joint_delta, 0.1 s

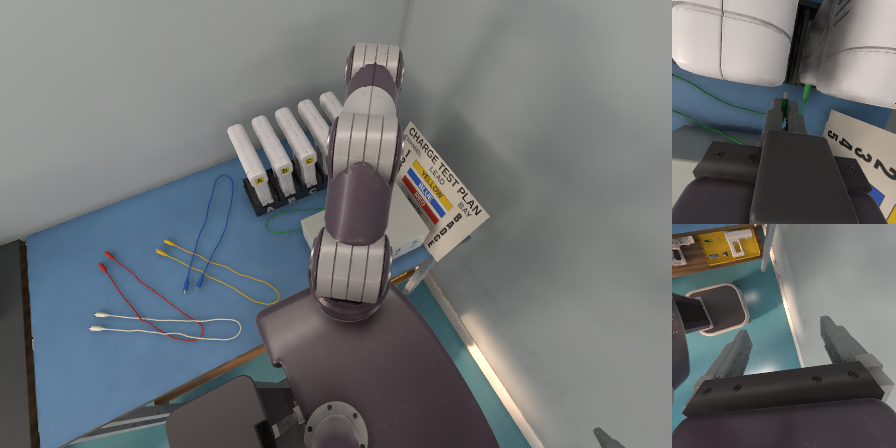R joints 14 -17 5 145 37 37 51, 304 -165 452, 32 29 -90, 95 -11 30, 94. L joints 55 56 25 86 76 -12 -42, 283 586 115, -1 34 -94, 100 -1 -1, 10. Torso joints 859. Base. Head 63 63. Camera -29 60 935, 20 40 -89, 89 -45 0

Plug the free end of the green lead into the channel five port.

R502496499503500502498500 L502495506499494501504490 B552500500
